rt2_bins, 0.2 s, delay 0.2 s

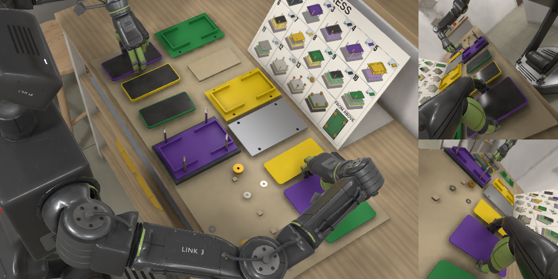R 587 -251 21, 11 0 -99, 0 100 0, 70, tips 15 5 125, 23 90 125, 6 90 125, -10 40 63, -21 40 57. L 388 365 22, 0 0 -100, -5 100 0, 70, tips 15 -5 125, 24 -90 126, 7 -90 125, -10 -40 60, -21 -39 54. Base. Camera 3 -709 1191, 30 50 -81, 85 -52 0

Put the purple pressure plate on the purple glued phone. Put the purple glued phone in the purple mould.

0 128 128 151 128 128 128 108 127 123 129 128 131 128 128 131 129 128 128 127 128 128 127 128 128 151 128 128 128 110 128 130 129 128 127 128 128 126 128 128 128 128 128 128 128 128 128 128
